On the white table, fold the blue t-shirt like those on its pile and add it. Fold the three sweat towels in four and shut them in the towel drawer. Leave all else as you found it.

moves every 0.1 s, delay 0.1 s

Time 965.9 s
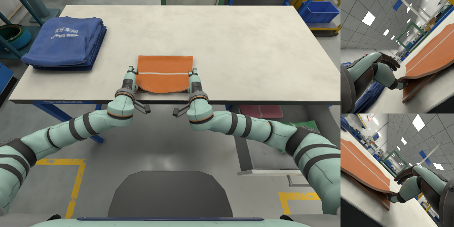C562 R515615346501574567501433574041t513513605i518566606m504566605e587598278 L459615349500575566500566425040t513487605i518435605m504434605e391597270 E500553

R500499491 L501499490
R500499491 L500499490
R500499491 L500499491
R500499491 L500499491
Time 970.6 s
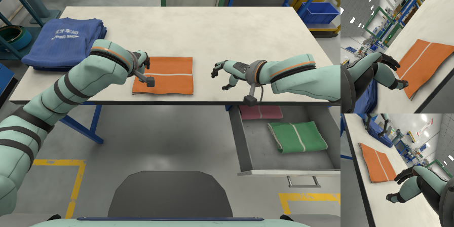C562 R536594332485597522445474579041t513513605i518566606m504566605e620548272 L472591338503598518483518403040t513487605i518435605m504434605e402586292 E500553

B547499499
B553498499
B555498500
B552498500
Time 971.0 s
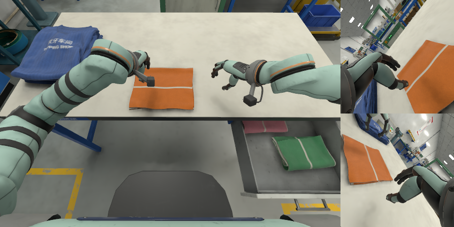C562 R536595332486597521445475580041t513513605i518566606m504566605e620548270 L472592338503599517483517403040t513487605i518435605m504434605e403586290 E500553

B546498499
B538499499
B527500500
B513500500
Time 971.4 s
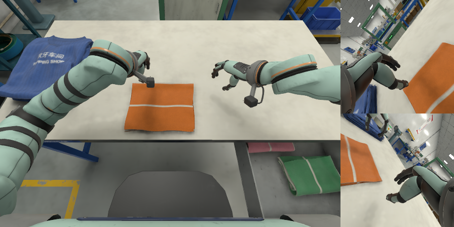C563 R536594330485597521445475580041t513513605i518566606m504566605e620547268 L472592337503599517483517403040t513487605i518435605m504434605e402586288 E500553

hold
hold
hold
hold
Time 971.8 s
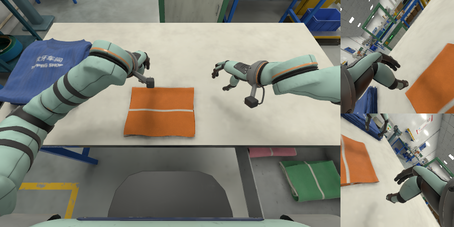C562 R536594330485597521445474579041t513513605i518566606m504566605e621547269 L472591337503598517483518403040t513487605i518435605m504434605e402586290 E500553

hold
hold
hold
hold
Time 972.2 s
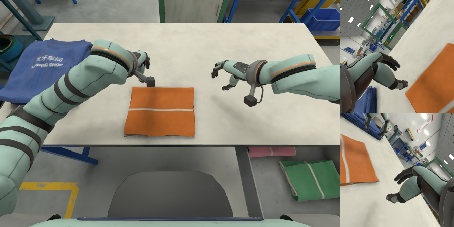C562 R536594331485597521445475580041t513513605i518566606m504566605e620548269 L472592338503599517483517403040t513487605i518435605m504434605e402586289 E500553

hold
R499499498501498501500 L505499500498501501500t500499500
R499500497501495501500t500494500i500506500m500506500 L512501501496502501500m500501501
R500502495502491502500t500489500i500511500m500512500 L518502501493503502500
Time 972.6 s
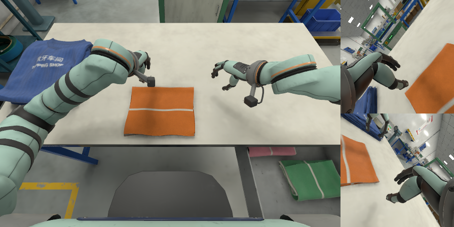C562 R536594331485596521444474579041t513513605i518566606m504566605e621548269 L473592338502599515482516403040t513487605i518435605m504434605e404586291 E500553

R500503493502489503500t500484500i500516500m500516500 L523503501491503502500m500501500
R499503492502487503500t500484500m500515500 L526503503490504502500
R497504491503485503500i500508500m500510500 L528505504489505503500
R496505492503485503500i500505499 L527507504488505503500
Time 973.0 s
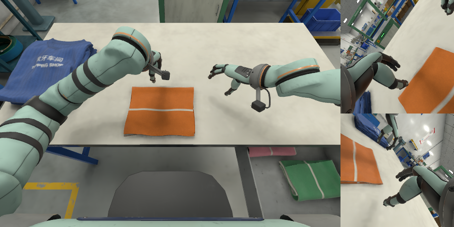C562 R535596328478595521433470568071t512498605i518581606m504581606e622546266 L483594339500600502477502403039t513487605i518435605m504435605e413583296 E500553

R496506492502485504500 L525507504488504503500
R495505493502486504500 L523507504489504502500
R495504494503487503500 L521507504490504502500
R495506494503487502500 L520508504490504503500
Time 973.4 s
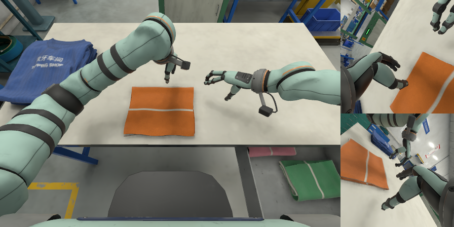C562 R533599325468593518422463550079t513493604i518583606m504586606e622541266 L494598340494598484471482406039t513487605i518435605m504435605e425579302 E500553

R493506494502486503500 L520509505490504503500
R490506493502485504500 L520510505490504503500
R488507493502485504500 L519512505490503503500
R486508494501485504500 L517513506490503503500
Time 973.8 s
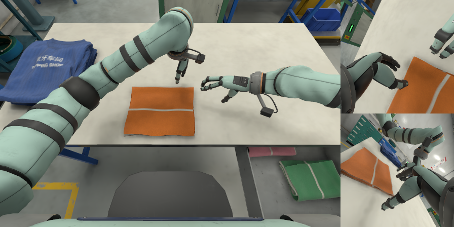C562 R531602323460591514415458531079t512493604i518582606m504586606e621551266 L504603343487594468467465412039t513486605i518435605m504435605e438575304 E500553

R484509495501485504500 L516514507491503504500
R483508495501486503500 L514514506492502504500
R483508495501487503500 L512513506492502503500
R486506496501490502500 L509511504494502502500
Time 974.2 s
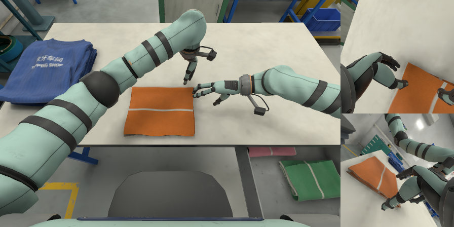C562 R524607321453588505413452511079t512493604i518582606m504586606e617564270 L511609345479586454466450421039t513486605i518435605m504435605e452570304 E500553

R489504497500493501500 L506508502496502501500
R493502498500496501500 L502503501498501501500
hold
hold
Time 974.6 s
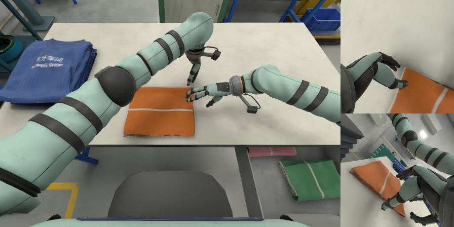C562 R519609320450586500414450500079t512493604i518582606m504586606e613570273 L514614347476581447466442426039t513486605i518435605m504435605e462565302 E500553

R499498498
hold
hold
L498499498
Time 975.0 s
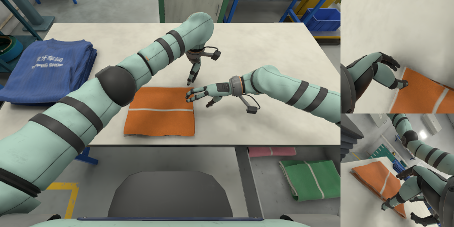C562 R519609319450586500414450500079t512493604i518582606m504586606e613570273 L514614347476582448466442426039t513486605i518435605m504435605e462565302 E500553

L497499498
hold
hold
L499500498
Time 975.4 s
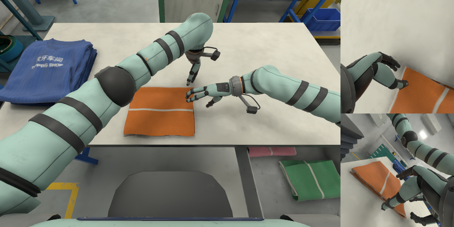C562 R519609319450586500414450500079t512493604i518582606m504586606e613570273 L514614347476582448466442426039t513486605i518435605m504435605e462566302 E500553

L499502498
L498503497
L498504496
L498506495
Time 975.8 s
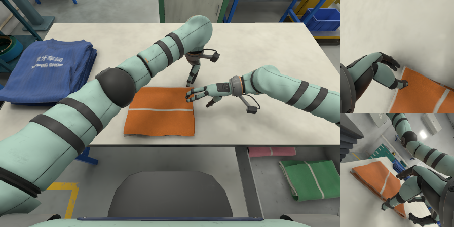C562 R519609319450586500414450500079t512493604i518582606m504586606e613570273 L514616347476582448466442426039t513486605i518435605m504435605e462567302 E500553

L498506493
L498503492
L497500491
L497499490
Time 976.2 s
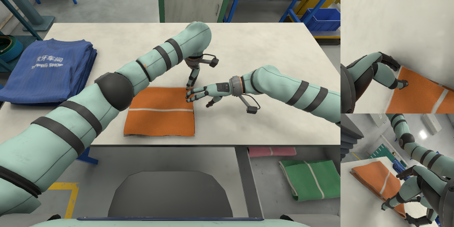C562 R519609319450586500414450500079t512493604i518582606m504586606e613570273 L514618344476582448466443426039t513486605i518435605m504435605e460570301 E500553

L497499490
L497499490
L498498491
L498498492
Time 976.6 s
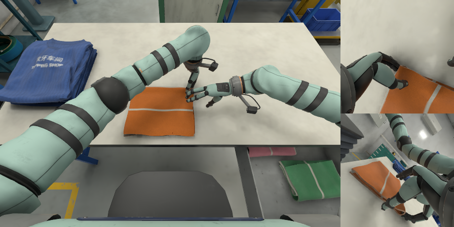C562 R519609319450586500414450500079t512493604i518582606m504586606e613570273 L513618340476582448466443426039t513486605i518435605m504435605e456573301 E500553

L498498494
L499498496
hold
hold
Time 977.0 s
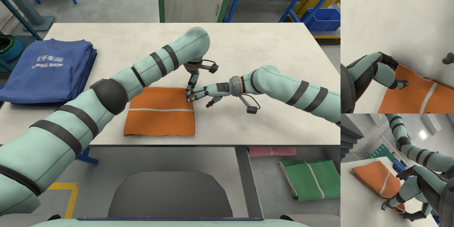C562 R519609319450586500414450500079t512493604i518582606m504586606e613570273 L513618339476582448466443426039t513486605i518435605m504435605e455575301 E500553

hold
L499499500t500495500i500505500m500505500
hold
L500499500t500495500
L500500501t500495500i500504500m500505500
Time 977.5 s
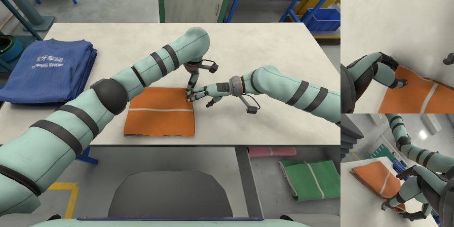C562 R519609319450586500414450500079t512493604i518582606m504586606e613570273 L513619339476582448466442426031t513483605i518439605m504439605e455575301 E500553

L500500501t500495500i500504500m500505500
L500500501t500495500i500504500
Lt500495500i500504500m500505500
L499499500t500495499i500504500m500505500
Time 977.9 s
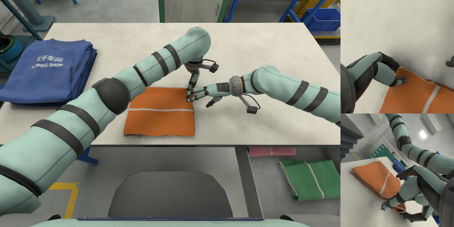C562 R519609319450586500414450500079t512493604i518582606m504586606e613570273 L513619340476582448466442426021t513478605i518443605m504444605e456574301 E500553

L499500501t500495499i500504500
L500500501t500495500i500504500m500505500
L500499500i500504500m500505500
L500499500t499497500i500504500m500505500
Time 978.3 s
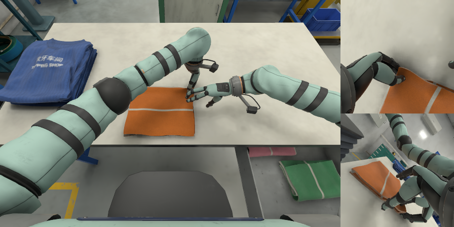C562 R519609319450586500414450500079t512493604i518582606m504586606e613570273 L514620341476582448466442426010t513472605i518448605m504451605e457573301 E500553

L500499500t499496500i500504500m500505500
L499499500t500495500i500505500m500505500
Lt500495500i500505500m500505500
Lt500493500i500506500m500506500
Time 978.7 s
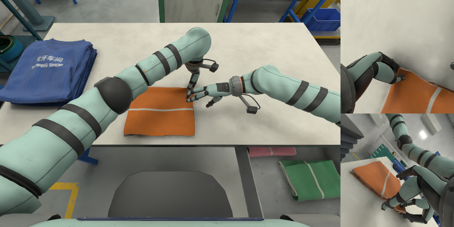C562 R519609319450586500414450500079t512493604i518582606m504586606e613570273 L514620342476582448466442426005t512470605i518451606m504454606e458573301 E500553

Lt500497499i500507499m500507499
Li500508499m500507499
Li499508498m500507498
Li499507498
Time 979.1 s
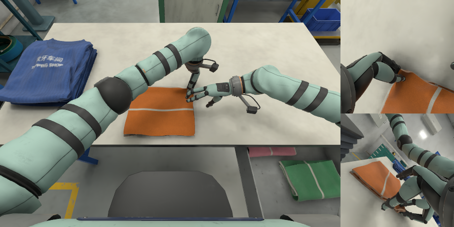C562 R519609319450586500414450500079t512493604i518582606m504586606e613570273 L514620342476582448466442426004t512473606i519456606m503458607e458573301 E500553

Lt501486497i499505498m501505497
Lt502479494i499508497m501506496
Lt502474491i498511495m501508495
Lm501509495
Lt502475491
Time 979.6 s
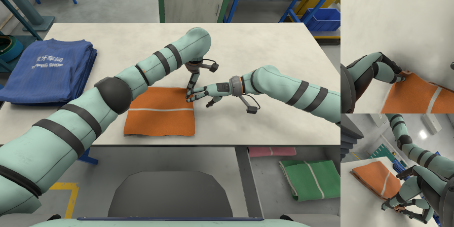C562 R519609319450586500414450500079t512493604i518582606m504586606e613570273 L514620342476582448466442426002t512473606i519459605m503458607e458573301 E500553

hold
hold
R498500500 L499495498501501499500
R497502501 L498491497501502499500
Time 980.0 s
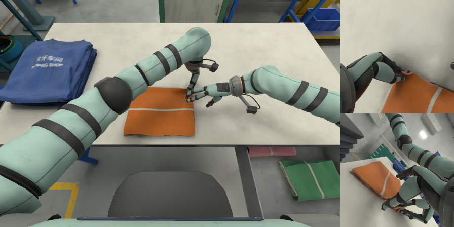C562 R519609319450586500414450500079t512493604i518582606m504586606e613570273 L514620342476582448465443426001t513473606i520460605m507459607e458573301 E500553

R496503501 L497488497502503499500
R496504501500499499500 L496485497503504498500
R496504502 L496484496502505498500
R496504501 L496484495502506499500
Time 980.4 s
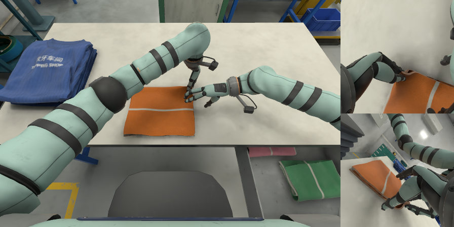C562 R518612321450587499413450500079t512493604i518582606m504586606e611572274 L513614341475584453459447426002t513473606i520460605m507458607e454573302 E500553

R497504500 L496485495502506499500
R497503501 L496487494502506499500
R497502501e497501504 L495488495502506499500
R497502500e498500503 L495488495502506498500
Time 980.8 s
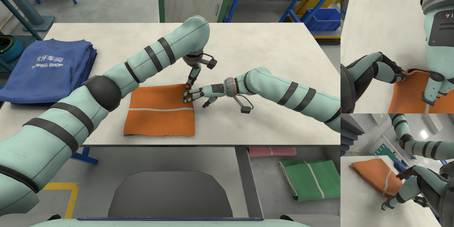C562 R517614321450587500413450499079t512493604i518582606m504586606e610573275 L512610339472586458453450428002t513473606i520460605m507458607e451573303 E500553

R498502500 L495488495502506498500
R498501500 L495489495502506499500
R497501500 L496489495501506499500
R497501500 L496489496501506498500
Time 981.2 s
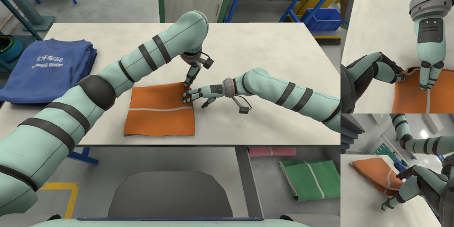C562 R516615322450587500413450500079t512493604i518582606m504586606e610573276 L510605338470588463445453431002t514473606i520460605m507458607e447574303 E500553

R497500500 L496489497502506498500
R497499500 L497491498501505499500
R497499500 L497493498501504499500e496494503
L497494499501503499500e494493504
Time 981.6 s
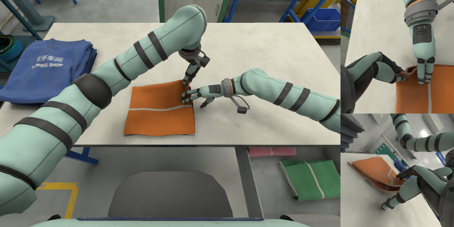C562 R515616322450587500413450500079t512493604i518582606m504586606e609574276 L509602337469590468438456435002t514473606i520460605m507459607e445573304 E500553

Le498496502
hold
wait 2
L499498498
R498499500500498500500t500507501i500500499m500496500
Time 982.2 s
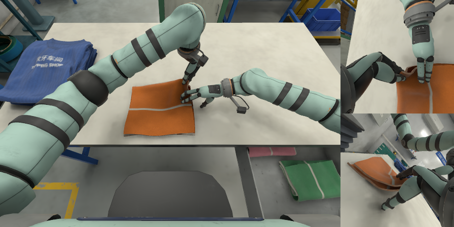C562 R515616322450587500413450500079t512493604i518582606m504586606e609574277 L508601337469590469437456436002t514473606i520460605m507459607e443571305 E500553

R497500501500495500500t500512501i500495499m500490500
R496500502500493500500t500511500i500494499m500489500
R493500501500492500500t500503500m500496500
R491500499500494500500t500502500i500500499m500496500
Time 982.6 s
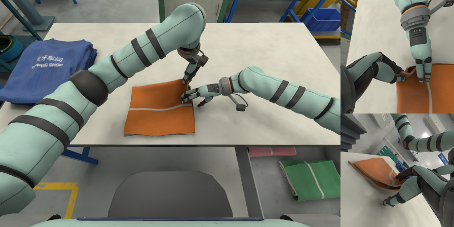C562 R514616323450587496414450494062t513502605i518577606m504578606e606575279 L508601337469590469437456436002t514473606i520460605m507459607e443571305 E500553

R491500499501496500500t500500499i500502500m500500499
R491500499t500506500i500499500m500498500
R491500498500499499500t500500499i500499500m500498500
R492499498500500499500t500503500
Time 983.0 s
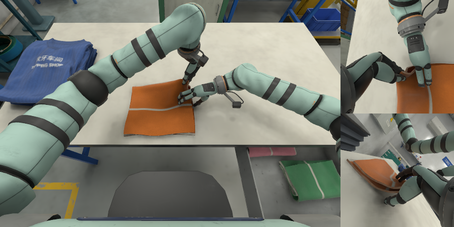C562 R511617323450587493414450488059t513505604i518577606m504575605e603577282 L508601337469590469437456436002t514473606i520460605m507459607e443571305 E500553

R492499497500502500500t500509500i500495500m500496500
R493499496t500499500i500498500m500499500
R494498495500502500500
R495498496500502500500t500495500m500502500
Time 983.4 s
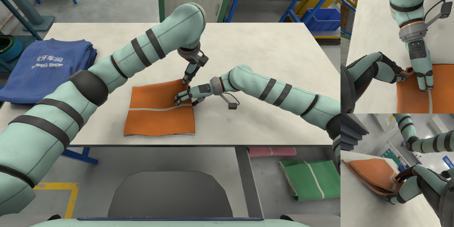C562 R508618322451587494414450489050t513510604i518573606m504572605e602578282 L509601337469590469437456436002t514473606i520460605m507459607e443571305 E500553

Rm500501500
hold
hold
R499498497t500505500i500496500m500495500
R500498495500501500500t500511500i500490500m500489500
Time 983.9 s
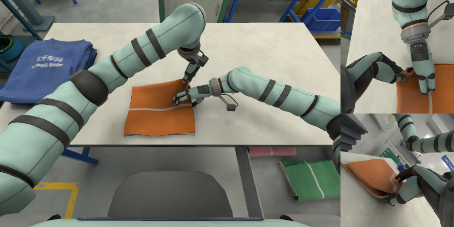C562 R507617321451587494414450490056t513505604i518573606m504573605e602578282 L509601337469590469437456436002t514473606i520460605m507459607e443571305 E500553

R501498494t500512500i500489500m500488500
R501499494t500507500m500496500
R501500494500501500500t500506499i500496499m500498499
R501500494t501513497i500492498m500495498
